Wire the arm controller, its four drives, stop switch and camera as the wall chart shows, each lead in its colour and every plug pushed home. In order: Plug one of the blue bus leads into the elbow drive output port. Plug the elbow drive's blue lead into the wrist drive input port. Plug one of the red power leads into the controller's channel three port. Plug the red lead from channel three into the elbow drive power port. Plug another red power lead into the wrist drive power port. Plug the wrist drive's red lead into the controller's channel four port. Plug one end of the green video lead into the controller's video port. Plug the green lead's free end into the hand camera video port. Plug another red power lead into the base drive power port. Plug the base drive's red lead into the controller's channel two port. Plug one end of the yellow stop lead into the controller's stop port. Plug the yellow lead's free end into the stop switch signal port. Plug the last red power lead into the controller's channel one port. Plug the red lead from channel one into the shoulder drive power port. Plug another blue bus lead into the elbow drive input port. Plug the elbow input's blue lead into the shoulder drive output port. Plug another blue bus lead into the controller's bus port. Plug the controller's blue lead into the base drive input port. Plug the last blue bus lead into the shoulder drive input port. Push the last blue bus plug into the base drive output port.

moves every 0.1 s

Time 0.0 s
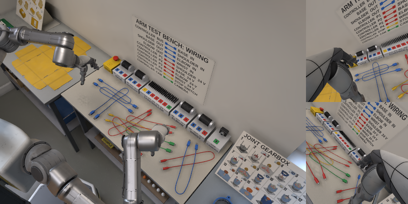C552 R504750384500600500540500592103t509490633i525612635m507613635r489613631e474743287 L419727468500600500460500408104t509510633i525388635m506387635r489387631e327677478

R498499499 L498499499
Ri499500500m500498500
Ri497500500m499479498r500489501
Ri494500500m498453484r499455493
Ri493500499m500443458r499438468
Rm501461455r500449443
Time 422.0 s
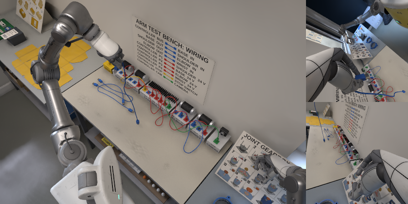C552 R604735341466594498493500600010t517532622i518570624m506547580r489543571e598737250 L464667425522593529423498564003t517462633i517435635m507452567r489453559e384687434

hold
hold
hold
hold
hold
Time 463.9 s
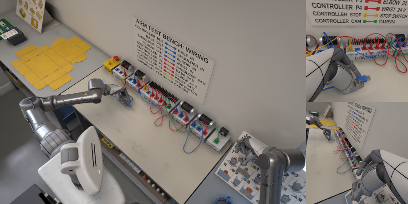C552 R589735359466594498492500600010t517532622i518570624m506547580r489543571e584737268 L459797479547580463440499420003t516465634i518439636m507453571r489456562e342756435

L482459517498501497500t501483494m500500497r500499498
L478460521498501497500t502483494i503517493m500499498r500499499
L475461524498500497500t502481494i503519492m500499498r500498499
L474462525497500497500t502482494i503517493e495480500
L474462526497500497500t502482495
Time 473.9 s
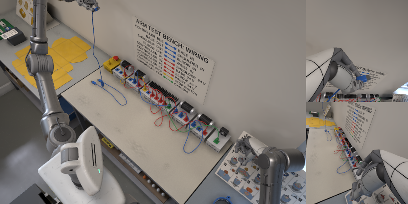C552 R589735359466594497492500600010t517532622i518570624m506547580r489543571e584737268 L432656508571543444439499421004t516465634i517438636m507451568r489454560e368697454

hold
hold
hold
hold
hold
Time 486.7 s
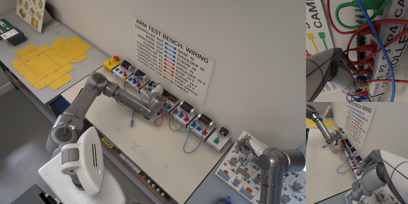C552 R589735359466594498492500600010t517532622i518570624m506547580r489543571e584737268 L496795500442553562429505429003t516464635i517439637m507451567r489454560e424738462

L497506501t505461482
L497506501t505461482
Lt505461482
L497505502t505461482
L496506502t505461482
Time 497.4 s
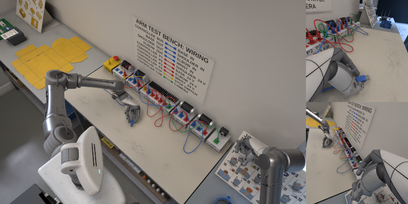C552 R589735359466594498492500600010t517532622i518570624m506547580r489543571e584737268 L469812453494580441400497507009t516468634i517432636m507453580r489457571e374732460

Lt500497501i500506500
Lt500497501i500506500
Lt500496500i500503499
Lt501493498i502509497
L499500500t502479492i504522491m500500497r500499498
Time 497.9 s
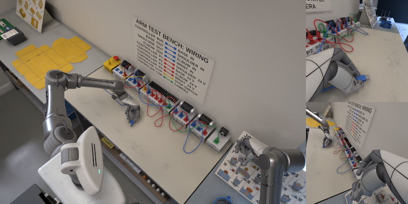C552 R589735359466594498492500600010t517532622i518570624m506547580r489543571e584737268 L469812453494580441400497507004t516464635i517437636m507452580r489457571e374732460

L499494500t504467485i507533484r500500497
L499485500t504468485m500500497r500500497
L499477501501499500500t502477491i505525489m500500497r500500497
L497471504503499500500t501485495i503517494m500500497r500500497
L494465509507497500500t501485495m500500497r500500497
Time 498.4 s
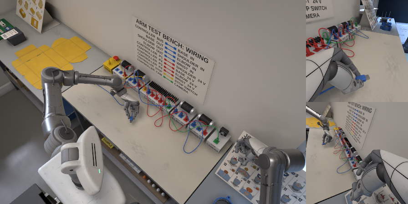C552 R589735359466594497492500600010t517532622i518570624m506547580r489543571e584737268 L468801455494583444400497505003t516463634i517437636m507452575r489457566e371726459

L493461515510494499500t501483494i503519493m500500497r500499497
L490462520513492499500t501483494m500500497r500499497
L488466525515492500500t502479492i504523490m500500497r500499497e482467489
L487472527516492501500t501484495i503517494m500500497e484473489
L487477528516492501500t501484495m500500497r500499498e485480489
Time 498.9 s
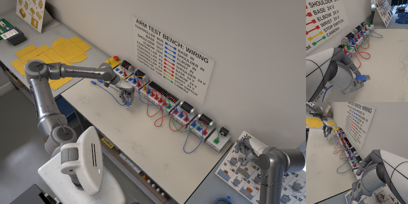C552 R589735359466594498492500600010t517532622i518570624m506547580r489543571e584737268 L462783469501595468401498490003t516464634i518437636m507452570r489455561e360709453

L487483528516491502500t501482494i502519492m500499497r500498499
L487487529516491503500t501484495i502518493
L487489528516492503500t502480493i504521492
L488491528516492503500t502476491i504523490
L488493528516491504500t503473489i505527487
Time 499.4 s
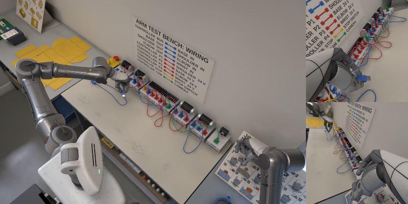C552 R589735359466594498492500600010t517532622i518570624m506547580r489543571e584737268 L456777487499600497404498473002t516463634i524438636m507451568r489453560e354703448

L488495527516491505500t503470487i501530484
L488497527516492505500t504467485i501533482
L489498528515491505500t505465484i506534482
L489499528515491506500t505465484
L489500528515492507500t505465484
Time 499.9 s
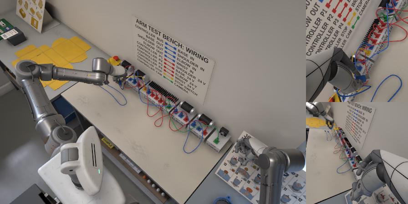C552 R589735359466594498492500600010t517532622i518570624m506547580r489543571e584737268 L449776503487596524410498457003t516464634i517438636m507451568r489453560e353705448

L489501529515492507500t505465484
L489501530515491508500t505465484
L490503530515491509500t505465484
L490503532515491509500t505465484
L490505533514491509500t505465484
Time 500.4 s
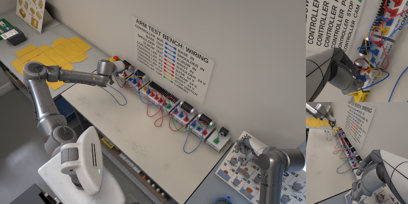C552 R589735359466594498492500600010t517532622i518570624m506547580r489543571e584737268 L443776522468583545419499442003t516464634i517438636m507451568r489453560e358711452

L490507535514491510500t505465484
L490509537514491511500t505465484e525519514
L491512538513492511500t505465484
L494516538512492511500t505465484
L496521536510493510500t505465484
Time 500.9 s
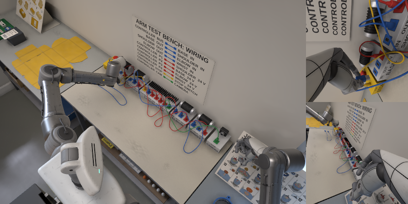C552 R589735359466594498492500600010t517532622i518570624m506547580r489543571e584737268 L438782543446564554429499430003t516464634i517438636m507451568r489453560e370721459

L499523529507495507500t505465484
L501522520505497504500t505465484
L502518512t505465484
L503514507t504464483i507536481
L502508502t504467485i507533483
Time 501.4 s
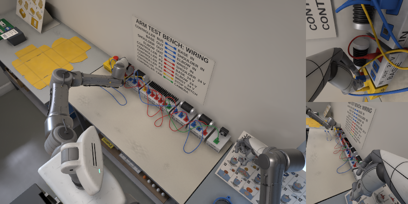C552 R589735359466594498492500600010t517532622i518570624m506547580r489543571e584737268 L439791552440558555432500427003t516463634i517438636m507451568r489453560e380732461

Lt503474491i505526489m500500499r499499499
L499500499t502483494i503519493
Lt502482494
Lt502481494
Lt502482495m500500501r500501500
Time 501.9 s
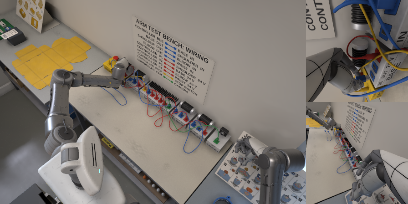C552 R589735359466594497492500600010t517532622i518570624m506547580r489543571e584737268 L439791552440558556432500427003t516464634i517438636m507451567r488453560e381732461

Lt502481494
Lt502481494
Lt502481494
L500500499501500500500t502481494
L500502500503499499500t502481494
L500503501503498498500t502481494
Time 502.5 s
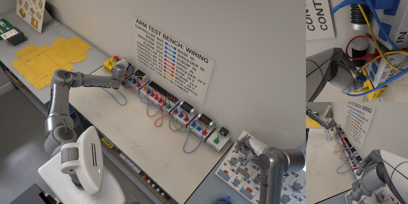C552 R589735359466594498492500600010t517532622i518570624m506547580r489543571e584737268 L439792552440557556432501427003t516464635i517438636m507451567r488453560e381733461

L500503500502498499500t502481494
L500503499t502481494
L500503499t502481494
L500502499t502481494
L499503499t502481494
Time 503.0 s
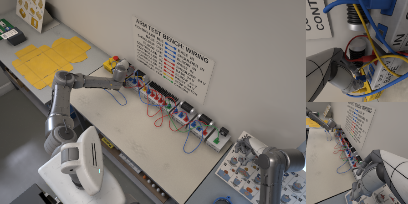C552 R589735359466594498492500600010t517532622i518570624m506547580r489543571e584737268 L440794553440557556434504425003t516464635i517438636m507451567r488453560e382735461

L499503499t502481494
L499502499t502481493i504520492
Lt502477491i504524490
Lt503473490i505528488
Lt503471488i502531485
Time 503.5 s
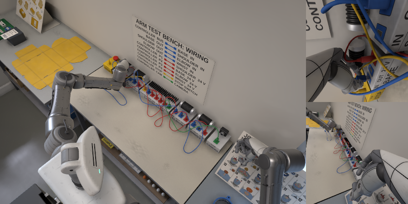C552 R589735359466594498492500600010t517532622i518570624m506547580r489543571e584737268 L440795553440557557434504425002t516463634i522437637m507451568r488453560e382736461

Lt504467486i503535482
L499502499t505464483i507538479
L499505500t505464483
L498506500t504463483
L498506500t505463483
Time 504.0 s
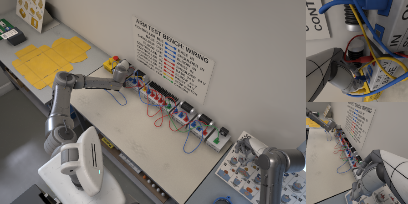C552 R589735359466594498492500600010t517532622i518570624m506547580r489543571e584737268 L440795553440556557434504425002t516463634i517438636m507451568r488453560e383736461

Lt505463483
L498505500t505463483
L497506500t505463483
L497507500t505463483
L497509501t505463483
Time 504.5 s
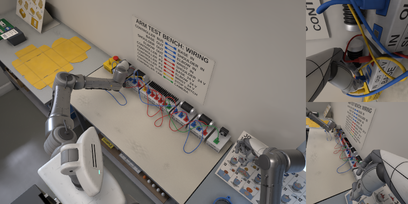C552 R589735359466594498492500600010t517532622i518570624m506547580r489543571e584737268 L440796553440556557434504425003t516463634i517438636m507451568r488453560e383737461

L497511501t505463483e505503501
L497511501t505463483
L497511501t505463483
Lt505463483
Lt505463483
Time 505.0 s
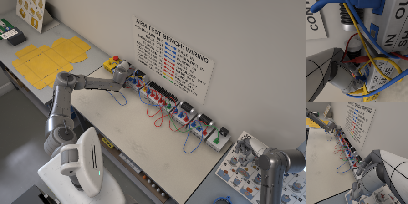C552 R589735359466594498492499600010t517532622i518570624m506547580r489543571e584737268 L440797553440556557434504425003t516463634i517438636m507451568r488453560e384737461

Lt505463483
Lt505462483
Lt505462483
Ri500500501 Lt505462483
Rt499495505i499508506 Lt505462482
Rt496481512i498523512 Lt505462482
Rt493467511i498534509 Lt505462482
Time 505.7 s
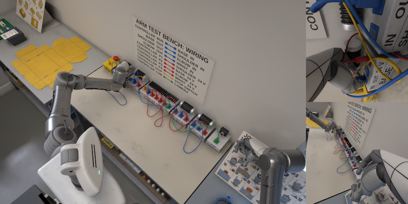C552 R589735359466594498492500600017t516529626i517576629m506547580r489543571e584737268 L440797553440556557434504425003t516464634i517438636m507451568r488453560e384737461

Rt494467505i500527503 Lt505462482
Ri501517498 Lt505462482
Rt498490498 Lt505462482
Lt505462482
Lt505462482
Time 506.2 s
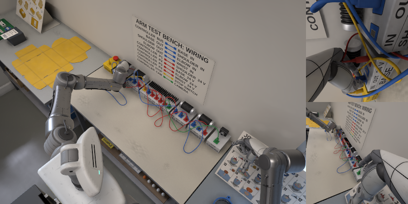C552 R589735359466594498492500600073t509490633i517612634m506547581r489543571e584737268 L440797553440556557434504425003t516464634i517438636m507451568r488453560e383737461

Lt505462482
Rt500503500i499493501 L498505500t504466485i507534483m500501501r501500501
Rt501507501i499489501 L498501499t502481493i504518492m500502504r501502505
Rt502509501i500488501 L499499498500500500500t500499498i500499498m500500507r500500507
Rt501510500i500490500 L499499498t499506500i498492499m500501507r500502509
Rt501510500i500490500 L499498498t499507500i498491499r500502507
